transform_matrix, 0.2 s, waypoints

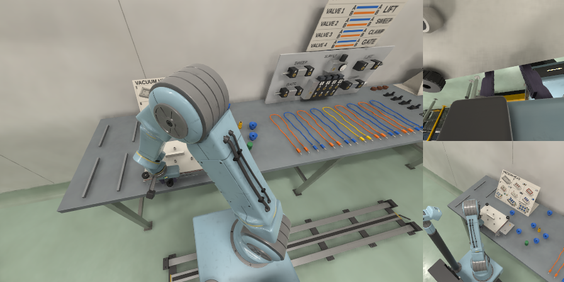R 333 313 43, 0 0 -100, -6 -100 0, 41. Base. Camera 17 168 625, 65 -14 -75, -21 -98 0
matrix: 0.998 -0.056 -0.003 0.333 -0.056 -0.998 0.004 0.313 -0.003 -0.004 -1.000 0.043; gripper: 0.041
base: 0.000 0.000 0.000

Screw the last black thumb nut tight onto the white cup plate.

matrix: 0.998 -0.056 -0.003 0.333 -0.056 -0.998 0.004 0.313 -0.003 -0.004 -1.000 0.032
